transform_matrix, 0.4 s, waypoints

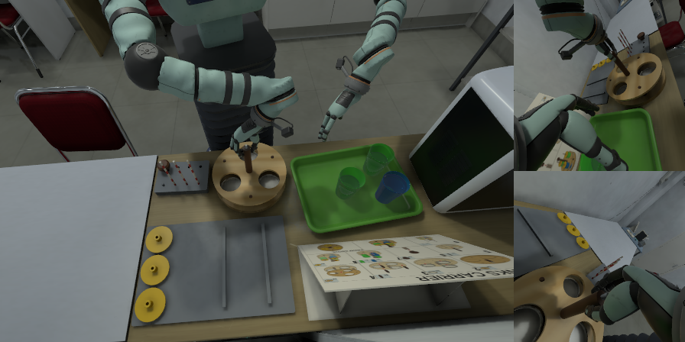R 405 -55 174, -1 0 -100, -11 -99 0, 18, tips 12 24 104, 20 54 105, 5 54 104. L 432 197 204, 0 0 -100, -49 87 0, 81, tips 13 10 103, 18 -89 104, 3 -89 105. Base. Camera 829 -149 756, -51 14 -85, 34 94 -4
right matrix: 0.994 -0.106 -0.006 0.405 -0.106 -0.994 0.002 -0.055 -0.007 -0.001 -1.000 0.174; gripper: 0.018; thumb: 0.012 0.024 0.104; index: 0.020 0.054 0.105; middle: 0.005 0.054 0.104
left matrix: -0.870 -0.494 -0.003 0.432 -0.494 0.870 0.002 0.197 0.001 0.003 -1.000 0.204; gripper: 0.081; thumb: 0.013 0.010 0.103; index: 0.018 -0.089 0.104; middle: 0.003 -0.089 0.105
base: 0.000 0.000 0.000

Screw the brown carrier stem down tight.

right matrix: 0.586 -0.811 -0.002 0.406 -0.811 -0.586 -0.001 -0.055 0.000 0.002 -1.000 0.174; gripper: 0.000; thumb: 0.014 0.042 0.098; index: 0.019 0.046 0.103; middle: 0.005 0.046 0.102
left matrix: -0.870 -0.494 -0.003 0.433 -0.494 0.870 0.003 0.198 0.001 0.004 -1.000 0.203
